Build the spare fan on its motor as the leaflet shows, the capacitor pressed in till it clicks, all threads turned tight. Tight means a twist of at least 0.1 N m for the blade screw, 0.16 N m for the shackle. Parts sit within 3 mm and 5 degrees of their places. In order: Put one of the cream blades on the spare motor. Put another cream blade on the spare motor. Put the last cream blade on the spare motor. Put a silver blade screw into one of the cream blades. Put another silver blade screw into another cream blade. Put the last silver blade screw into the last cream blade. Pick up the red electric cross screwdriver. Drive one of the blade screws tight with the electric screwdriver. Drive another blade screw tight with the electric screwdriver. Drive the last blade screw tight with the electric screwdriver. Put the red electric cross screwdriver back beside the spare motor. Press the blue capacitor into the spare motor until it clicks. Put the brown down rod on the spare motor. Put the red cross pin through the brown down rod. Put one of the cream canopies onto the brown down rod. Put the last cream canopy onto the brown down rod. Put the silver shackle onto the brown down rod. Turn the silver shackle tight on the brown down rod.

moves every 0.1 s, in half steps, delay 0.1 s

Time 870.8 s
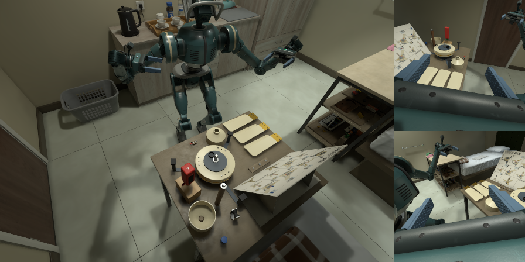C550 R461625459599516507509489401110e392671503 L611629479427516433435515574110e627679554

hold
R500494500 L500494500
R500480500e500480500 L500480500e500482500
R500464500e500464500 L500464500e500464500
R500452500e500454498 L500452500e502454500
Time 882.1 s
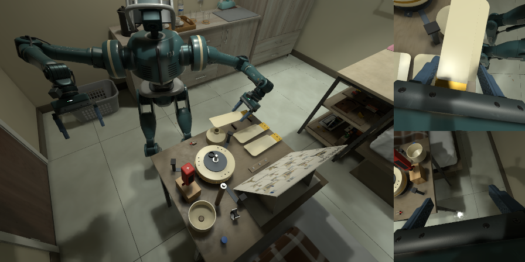C550 R403634356535574443415500447110e328598438 L559682427444579477463500593074e578647513

L441490446498510502500e537430446
L458496461498508500500e527434458
R500498500 L465498468498506500500e521430461
L468496471498506502500
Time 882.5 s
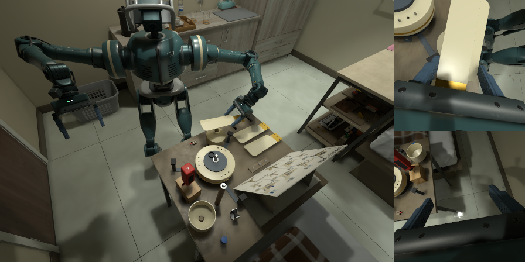C550 R404634356535574443415500447110e328598437 L548681417442579481470500595074e585632502

L468496469500506502500e510348435
L462496458500506500500e496350405
L450500448500508498500e484392395
L443500444498510500500e478432396
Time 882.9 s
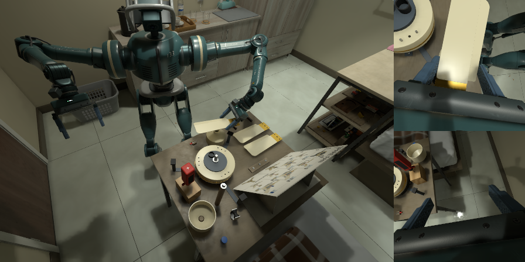C550 R403634356535574443415500447110e328598437 L541680411441579485474499597074e586609490

L433498435498512500500e471454391
L423494427498516500500
L417494424498516500500
L418494424498514500500
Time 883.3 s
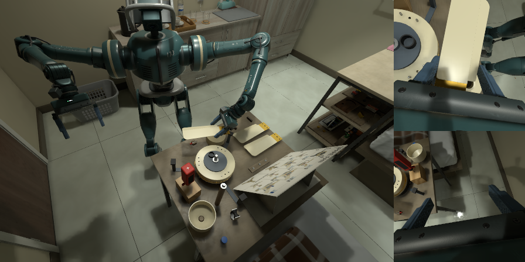C550 R403634356535574443415500447110e328598437 L523680395440579492486499599074e577596460

L421494425498514500500
L426492432498514500500
L443492448498510502500
L465492464498506502500
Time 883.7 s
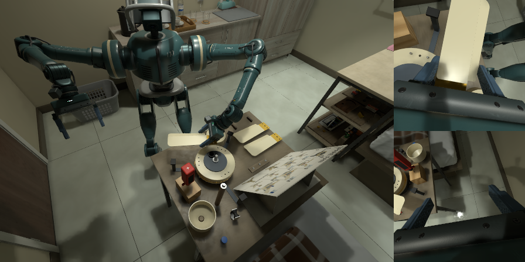C550 R403634356535574443415500447110e328598437 L509678382439579497495499600074e569596445

L485494483e491510485
hold
hold
L500498498
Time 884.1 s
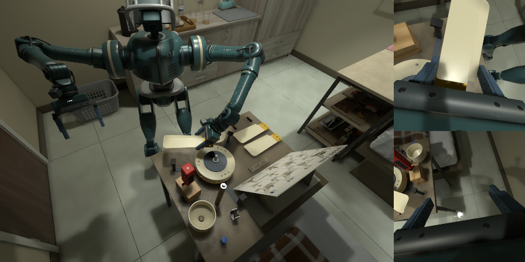C550 R403634356535574443415500447110e328598437 L506678379439579498496500600074e566597440

hold
L502500500
L505500503 B501500498
L507500503 B501499497
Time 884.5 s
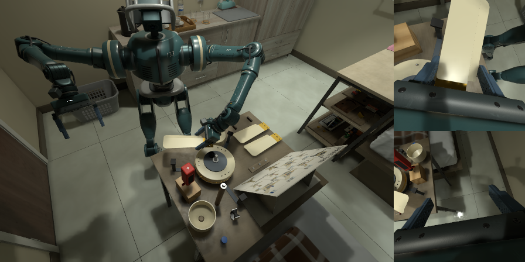C550 R403634356535574443415500447110e328598438 L506678379439579498496500600074e566597440

L505500503 B501499496
L507498505500498500500 B500500496
L507498507 B501500495
L510500508500498500500 B501500494
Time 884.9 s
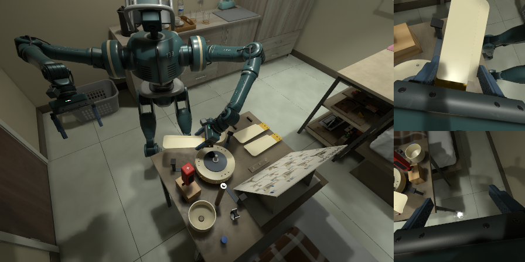C550 R402634356535574443415500448110e328598438 L506678379439579498497500600074e566597440

L509500506500496500500 B501500493
L512498508 B501500492
L514498510500496500500 B501500492
L514500512500496500500 B502499491
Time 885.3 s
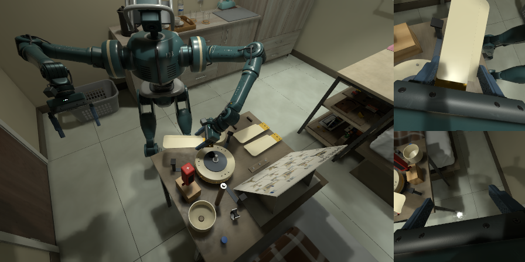C550 R399634357533574442413500450110e327598441 L506677379439579498497500600074e567597439

L516500511500496500500 B502499490
L516500511500496500500 B502500489
L517500513500496502500 B502500488
L519500515500496502500 B502500488
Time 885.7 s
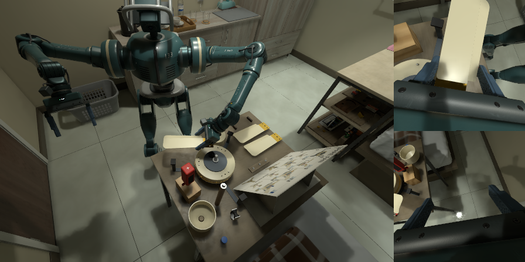C550 R394634358531574441412500453110e325598444 L506678379439579498497500600074e568596438

L519500515500496500500 B502499487
L519498515500494500500 B502499487
L521498514500494500500 B502499486
L521500516500494500500 B502500486
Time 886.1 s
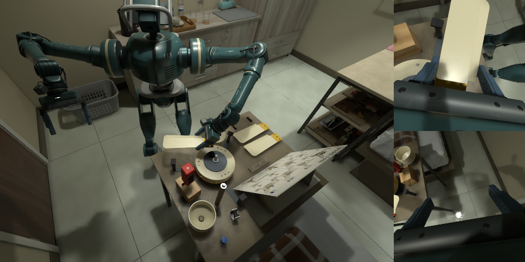C550 R390634359529574440410500456110e324598447 L506678379439579498496500600074e569596438

L523500516500494500500 B503500485
L524500518500494500500 B503499485
L524500518500494500500 B503499484
R498500500 L522498518500494500500 B502499484
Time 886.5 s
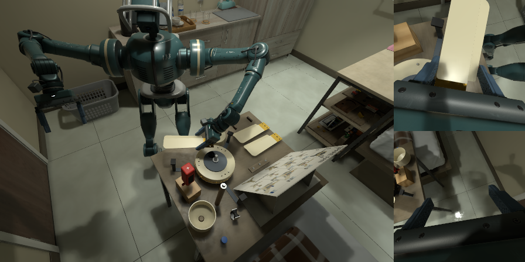C550 R384634361527574439408500460110e322598452 L506678379439579498496500600074e570596437

L524498518500494500500 B502500484
L526500518500494500500 B502500484
L526500518500494502500 B503499483
L524500518500494502500 B503499483
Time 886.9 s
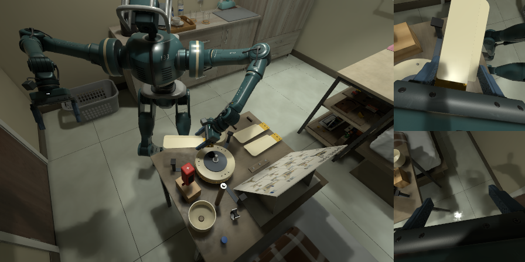C550 R377634363523574437406500465110e320598459 L506678379439579498497500600074e572597436

L524500520500494500500 B503499484
L526500520500494500500 B503500484
L524498518500494500500 B503500484
L524500518502494500500 B502499484
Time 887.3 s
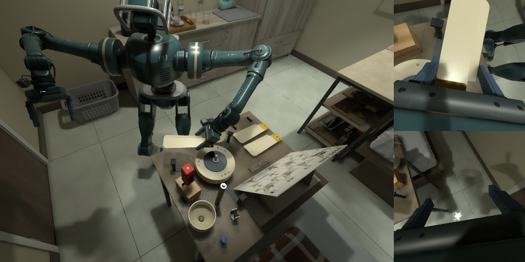C550 R371634366520574436405500470110e319598463 L506678379438579498497500600074e574598437

L524500518502492500500 B502499484
L524498518500492500500 B503499484
L524498518500494500500 B503500484
L523500516500494500500 B503499485
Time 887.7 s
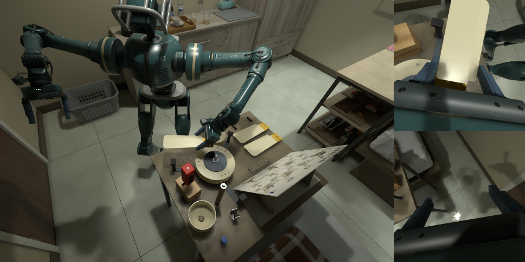C550 R365634369517574435403500475110e318598469 L506677379439579498497500600074e575601437

L523500516500494500500 B502499485
L521500516500496500500 B502499486
L521500516500496500500 B502500486
L521500514500494500500 B502500487
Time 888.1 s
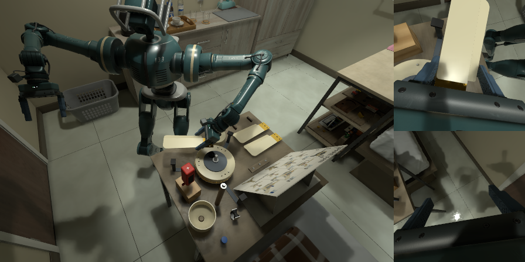C550 R359634372514574435402500479110e317598474 L506678379439579498497500600074e577605438

L519500515500494500500 B502500487
L517500513500496500500e507496525 B502499488
L517498513500496500500e502488520 B502499489
L515500514500496500500 B502500490
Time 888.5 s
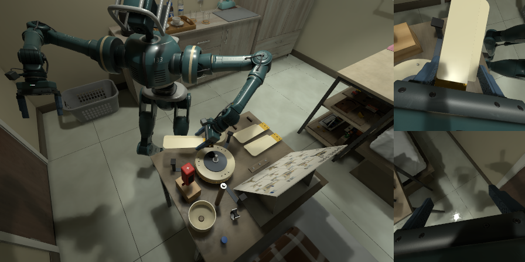C550 R356634374512574434402500482110e317598477 L505678379439579498497500600074e577605438

L514500512500496500500 B502500490
L516500509500496500500 B502500490
L514498508 B501499491
L512498508500498502500 B501500493
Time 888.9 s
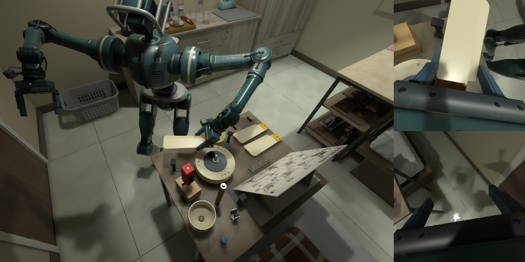C550 R352634376510574434401500485110e316598480 L505678379439579498497500600074e575601437

L510500508500496502500 B501500494
L509500506 B501500494
L507500505500498500500 B501499495
L505498505 B501500496
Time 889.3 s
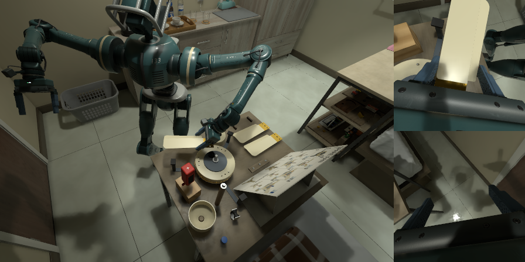C550 R350634378508574434401500487110e316598483 L505678379438579498497500600074e573597436

B501500497
L504500501 B500500497
L502500502500498500500
hold
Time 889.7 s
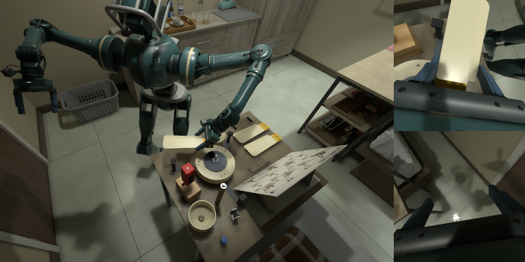C550 R349634378508574434401500488110e316598484 L505678379439579498497500600074e573597436

hold
hold
L489504486
L480508471
